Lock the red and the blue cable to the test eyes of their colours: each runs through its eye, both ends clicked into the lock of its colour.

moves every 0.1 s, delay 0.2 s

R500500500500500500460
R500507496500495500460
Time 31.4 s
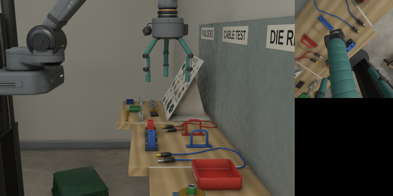C513 R516543510499600500500500400128e459453515

R501519491500486500460
R502529486500479500460
R502534483500476500460
R502536482500474499460
R502537481500474499460
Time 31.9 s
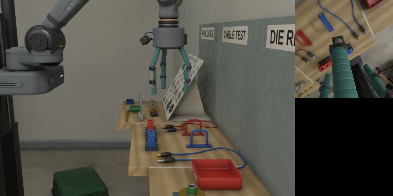C513 R516555504499600500528500404096e463458512

R502537481500474500460
R502537481500474500460
R502537482500474499466
R502535482500474499500
R502531484500477499500
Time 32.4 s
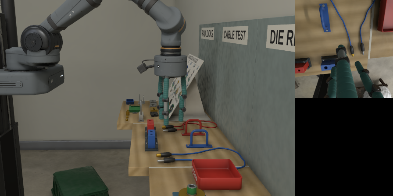C513 R517576494499600500571501430050e470469504

R501525487499482499500
R501515492499488499500
R501505497
hold
R500500500500500500500
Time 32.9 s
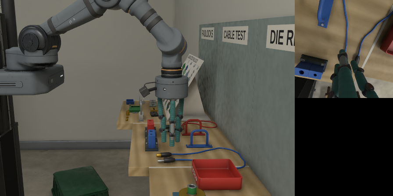C513 R518587488500600500589500454034e473476500

hold
hold
R500507501500499500500
R500518501500497500500
R501522500500497500500
R501518500
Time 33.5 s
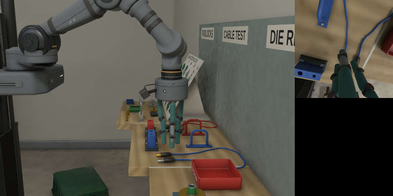C513 R518591488500600500590500456034e475479500

R500513500
R500510500
R500507500
hold
hold
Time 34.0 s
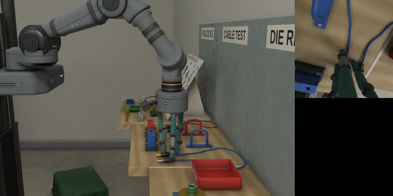C513 R518598488500600500590500456034e477483499

R500502500500500500466
hold
hold
hold
hold
hold
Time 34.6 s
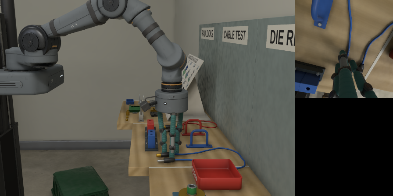C513 R518598488499600500590500456021e477483499

hold
R504494500500507499500
R507487501501515500500
R509488502501522500500
R511493501501526500500
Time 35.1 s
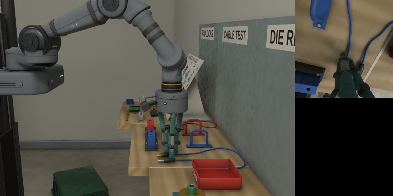C513 R519596488500600500586500450018e477482499

R512497501501527500500
R512498501502527501500
R512497502502527501500
R512498502501527500500
R513499502501527500500
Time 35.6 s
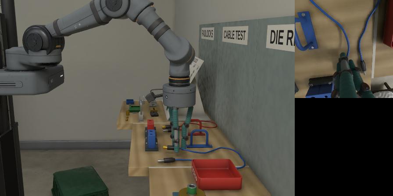C513 R525593489500600503552503414018e480484500

R513499502501527501500
R513499501501527501500
R513500502501527501500e504511501
R512501502501527501500
R512501501501527501500
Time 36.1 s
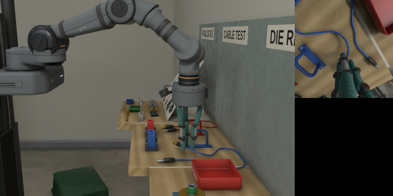C513 R532592490500600505502505400018e484489501

R512501501502528501500
R512502502501528501500
R511502501501527501500
R510503502501526502500
R509503507502523501500
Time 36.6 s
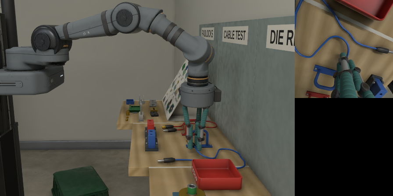C513 R539593491500600507450506413018e488496503

R507504513502518501500
R503504516503510501500
R501504519503503500500
R500504518503500500500
R499503517
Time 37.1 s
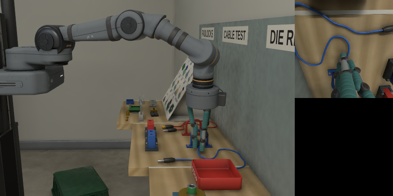C513 R542595497500599511425508434018e490499506

R499502511501500500500
R500501504501500500500
R500500500
hold
R500500500500500500510
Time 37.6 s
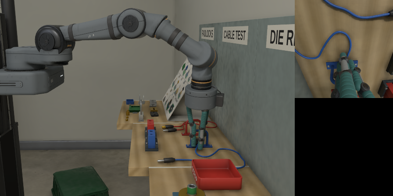C513 R542596503500599514425509435018e490498507

R500500500500500500507
hold
hold
R500497500
R500482499499497500500
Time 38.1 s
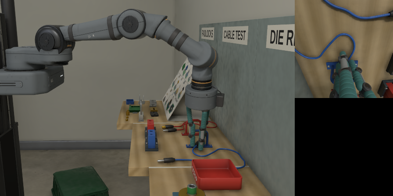C513 R542596503500599514425510435025e490498507

R500467499497493499500
R501464505495485497500
R502470511493477497500
R504478520492473497500
R505486524490472497500
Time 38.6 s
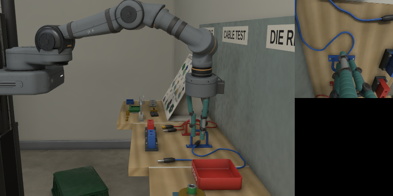C513 R543584503502600509437508423024e488487511

R505495522490473499500
R506501519491474500500
R505503515492478500500
R503503511494483500500e500502512
R501502506497490500500
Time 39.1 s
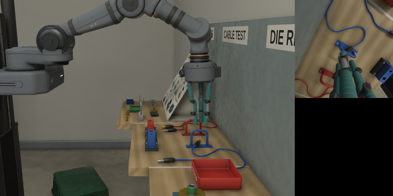C513 R545579514504600493483494402025e488482524

R500501501499497500500
hold
hold
R497516501502503503497
R495531501503505505500
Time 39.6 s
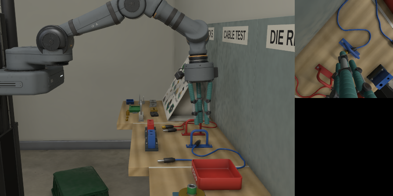C513 R546580516506599489496489401025e488482526

R498535500502504503500
R500529499500502501500
R499521498
R499513498
R501506499
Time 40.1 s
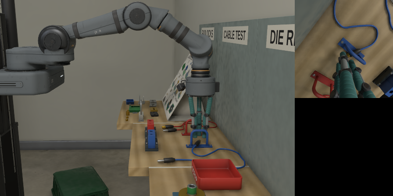C513 R544595516499600491491491401022e493494525

R500502500
hold
hold
R500500500500500500489
hold
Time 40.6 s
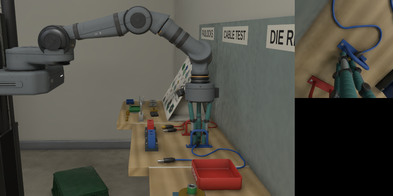C513 R544597516500600491491491401022e493495525

hold
hold
hold
hold
hold
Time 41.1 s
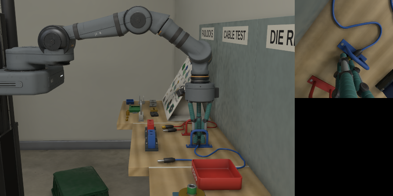C513 R544597516500600491491491401014e493495525

R500500500500500500507
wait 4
R496499512500491500500
R492498524500481500500
R489497523500476500500
R487498515500474500500
R487500508501474500500
R487500506501474500500
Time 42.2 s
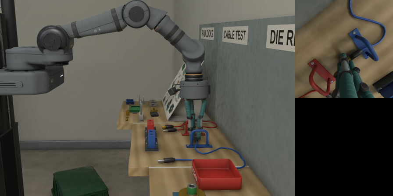C513 R540596525503600491525491404014e490488529

R487500506500473501500
R487500506499473501500
R486500504500473500500
R484501502500473500500
R482501498500474500500e488493492
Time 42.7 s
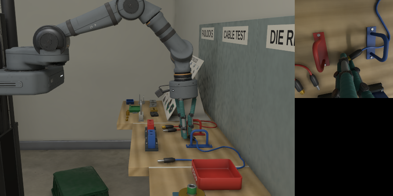C513 R533597528507600494569491429014e485482529

R481501497500474501500e486494490
R481501496500473501500e487494490
R481501496500474500500e490491492
R484501496500478500500e492492493
R488501497500483501500
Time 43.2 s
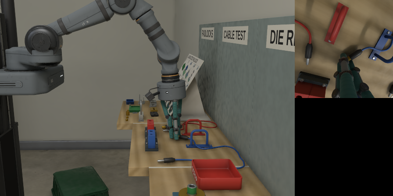C513 R522597526510600498595490472014e478478524

R493501498500490501500
hold
hold
hold
R500500500500500500510
hold
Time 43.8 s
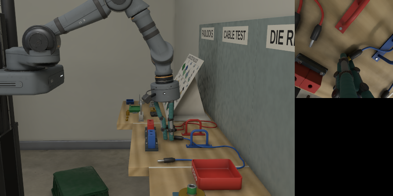C513 R519597526509600500599491488014e477477523

hold
hold
hold
hold
hold
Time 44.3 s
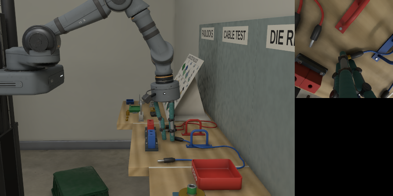C513 R519597526509600500599491488024e477477523

hold
R498489491501506500510
R497480481501513501500
R498483468502520502500
R499492460502526502500
R500496455502528502500
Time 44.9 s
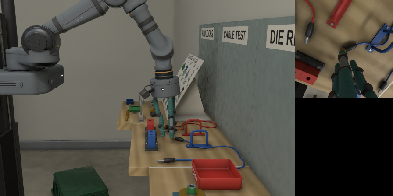C513 R518591518508600500595492470034e474473517

R500495454502528502500
R500495454501528503500
R500496454501528503500
R500496455501528502500
R499496457500527502500
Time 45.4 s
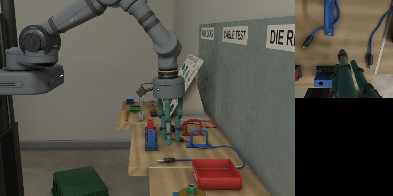C513 R518589493503600500566498425034e474475502

R499497464500523502500
R500497472499518501500
R500499485499510501500
hold
hold
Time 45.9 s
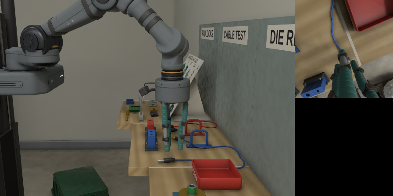C513 R517587475500600501533501405034e473479493

hold
hold
R502511500
R503522500500499499500
R502521500
